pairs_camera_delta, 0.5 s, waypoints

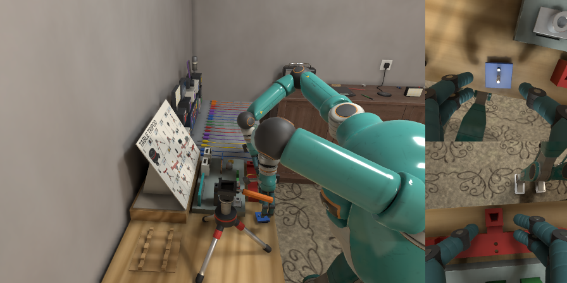R 210 119 1219, 33 87 38, -10 43 -90, 45, tips 0 -32 145, 12 31 146, -12 31 147. L 183 233 1017, -1 90 43, -7 -43 90, 59, tips 0 39 145, 12 -38 147, -12 -38 147. Base. Camera 747, 1 -88 -47

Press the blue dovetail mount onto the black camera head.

R: position x=+0 y=+0 z=+0 grip=-1 thumb thumb_x=+0 thumb_y=+0 thumb_z=+1 index index_x=+0 index_y=+0 index_z=+0 middle middle_x=+0 middle_y=+0 middle_z=+0 | L: position x=+1 y=+37 z=+22 rotation rx=+0.1 ry=-1.2 rz=-0.4 grip=+1 thumb thumb_x=+0 thumb_y=+0 thumb_z=+0 index index_x=+0 index_y=+0 index_z=+0 middle middle_x=+0 middle_y=+0 middle_z=+0 | base forward=+0 left=+0 turn_left=+0.0
